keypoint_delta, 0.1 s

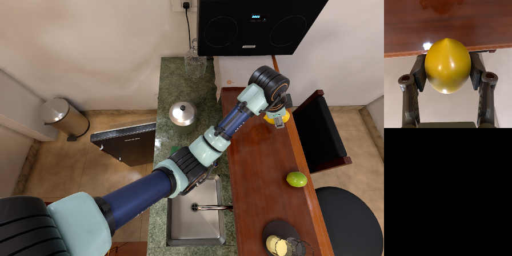R 305 540 289, 51 86 7, -4 -6 100, 54. Base. Camera 1658, 0 91 41, 100 0 0

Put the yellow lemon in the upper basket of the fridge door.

R453503512497505521501493511
